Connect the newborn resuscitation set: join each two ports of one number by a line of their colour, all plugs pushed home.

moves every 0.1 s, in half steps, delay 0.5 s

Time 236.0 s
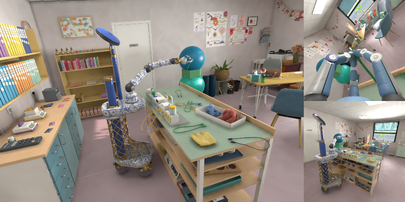C521 R614571768592507538501598480007t500492644i512502646m487505647e477584754

R489440496502504488500
R483436495502504488500
R470428489502504488500
R459420486502504488500
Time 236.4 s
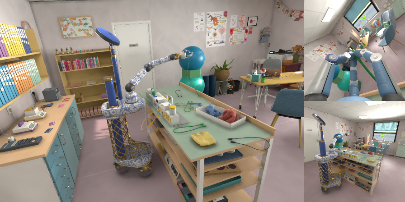C521 R614553767594496535512597481007t500492644i512502646m487505646e477581750

R450412482502504488500i491498496
R448412480502504488500e468472503
R448414478502504488500
R446414481500504488500
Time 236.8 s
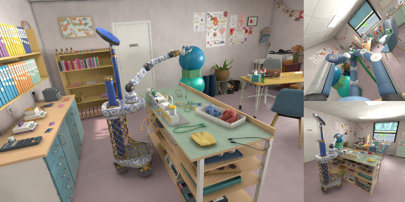C521 R611539766594486532520596481007t500492644i512502646m487505646e476578749

R446412479500504488500
R446412479502504488500
R446414481502504489500
R448418482502504489500
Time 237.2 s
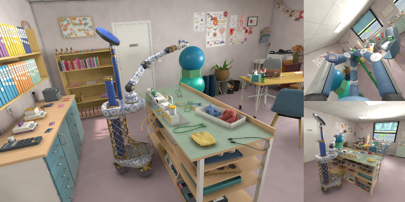C521 R602523762593479529527594482007t500492644i512502646m487505646e469572749

R459432484502504489500
R472450488501502494500
R485474494
R495492497500500498500
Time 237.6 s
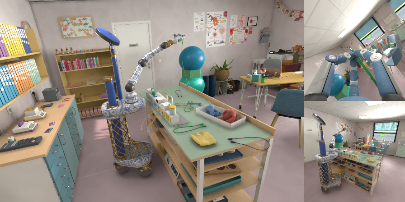C521 R590503758592470526535592481007t500492644i512502646m487505646e463565747

hold
hold
hold
hold
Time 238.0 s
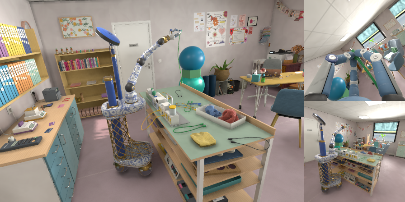C521 R580488755590464524540590481007t500492644i512502646m487505646e459561743

Rt500501500
hold
hold
hold
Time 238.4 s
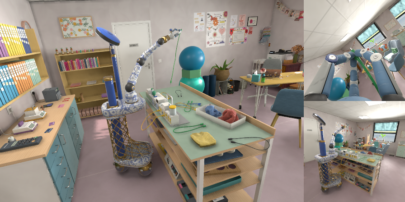C521 R580487755590464524541589481007t500492644i512502646m487505646e459560743

hold
hold
hold
hold
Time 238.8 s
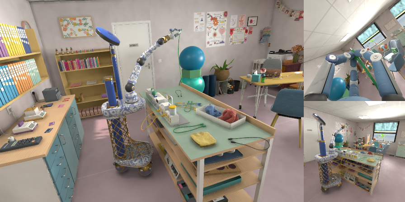C521 R580488754590464524541589481007t500492645i512502646m487505646e459560743

hold
hold
B498501500
Rt500501499 B493503500
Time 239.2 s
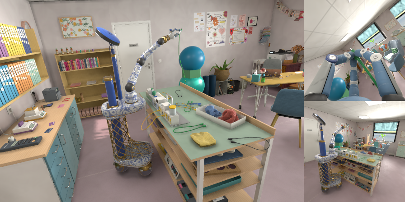C521 R580488754590464524541589481007t500492645i512502646m487505646e459560743

B486505500
B479507500
B474510500
Rm510498496 B468512500
